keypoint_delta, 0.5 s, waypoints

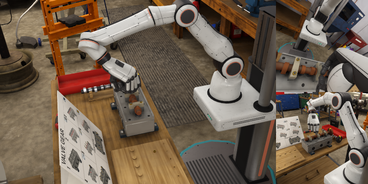R -95 807 1184, 0 100 0, 98 0 -18, 0, tips 24 54 155, 26 78 157, 9 62 104, -14 58 93, -30 56 84. Base. Camera 958, -3 56 83, 100 5 0

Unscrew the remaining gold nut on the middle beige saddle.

R503501500506500482494500519t500506498i501493497m500501491r500501493l500502493 B500500500
